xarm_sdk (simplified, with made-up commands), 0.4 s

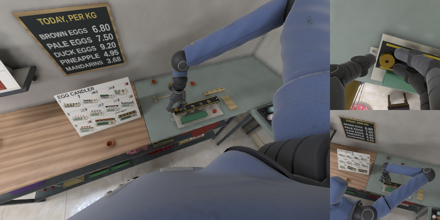R 560 -210 98, 0 0 -100, 30 -95 1, 31, tips 0 -27 177, 15 25 178, -15 26 178. Base. Head -14 56. Camera 126 -24 789, 54 -13 -83, -25 -97 0
arm.set_servo_cartesian([560.0, -209.6, 97.7, 179.7, 0.0, 17.5])
arm.set_gripper_position(171)
arm.move_thumb(0.0, -27.5, 176.6)
arm.move_index(15.2, 25.4, 177.8)
arm.move_middle(-15.2, 25.8, 177.6)
base.move(0.0, 0.0, 0.0)
head.move(-14.2, 56.1)

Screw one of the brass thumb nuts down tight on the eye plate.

arm.set_servo_cartesian([557.2, -211.0, 97.6, 180.1, 0.2, 58.9])
arm.set_gripper_position(112)
arm.move_thumb(0.0, -20.9, 176.6)
arm.move_index(15.2, 20.0, 177.8)
arm.move_middle(-15.2, 20.6, 177.6)
